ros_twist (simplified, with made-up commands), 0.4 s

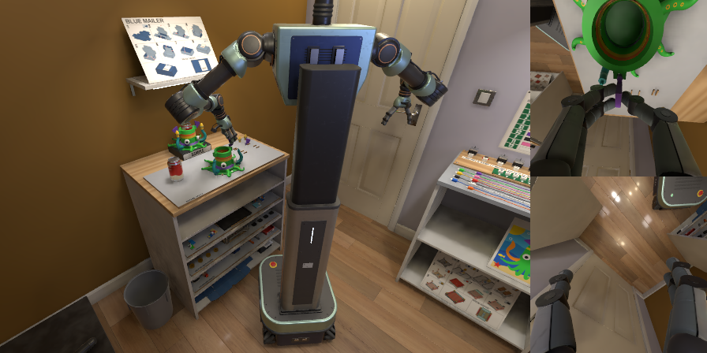R 425 -590 1078, 0 0 -100, 0 100 0, 126, tips 0 -75 146, 12 74 147, -12 74 147. L 362 344 1017, 19 -29 -94, 75 66 -5, 3, tips 0 10 145, 12 -9 146, -12 -10 146. Base. Camera -962 260 1625, 84 -6 -54, -7 -100 1

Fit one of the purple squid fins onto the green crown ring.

right_twist: {linear: {x: 0.000, y: 0.000, z: 0.000}, angular: {x: 0.00, y: 0.00, z: 0.00}}
right_gripper: {position: 0.126}
right_thumb: {thumb_x: 0.000, thumb_y: 0.000, thumb_z: 0.000}
right_index: {index_x: 0.000, index_y: 0.000, index_z: 0.000}
right_middle: {middle_x: 0.000, middle_y: 0.000, middle_z: 0.000}
left_twist: {linear: {x: 0.002, y: -0.004, z: -0.012}, angular: {x: 0.12, y: 0.09, z: 0.00}}
left_gripper: {position: 0.000}
left_thumb: {thumb_x: 0.000, thumb_y: 0.000, thumb_z: 0.000}
left_index: {index_x: 0.000, index_y: 0.004, index_z: -0.002}
left_middle: {middle_x: 0.000, middle_y: 0.000, middle_z: 0.000}
cmd_vel: {linear: {x: 0.000, y: 0.000}, angular: {z: 0.000}}
